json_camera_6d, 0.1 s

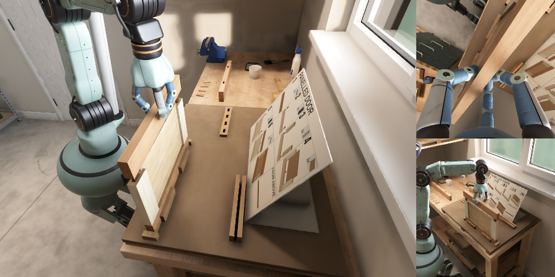R -122 -63 572, 1 74 67, 99 11 -13, 14, tips 0 -22 146, 5 10 141, -6 10 141. Base. Camera 628, -5 -76 -65
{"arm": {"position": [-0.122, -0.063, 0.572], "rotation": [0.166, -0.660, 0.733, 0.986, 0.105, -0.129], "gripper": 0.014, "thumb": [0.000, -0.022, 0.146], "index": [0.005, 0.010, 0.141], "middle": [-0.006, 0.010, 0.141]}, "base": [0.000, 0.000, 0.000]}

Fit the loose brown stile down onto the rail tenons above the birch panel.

{"arm": {"position": [-0.122, -0.062, 0.574], "rotation": [0.167, -0.659, 0.733, 0.986, 0.105, -0.130], "gripper": 0.000, "thumb": [0.000, 0.006, 0.130], "index": [-0.014, -0.008, 0.123], "middle": [0.013, -0.008, 0.123]}, "base": [0.000, 0.000, 0.000]}
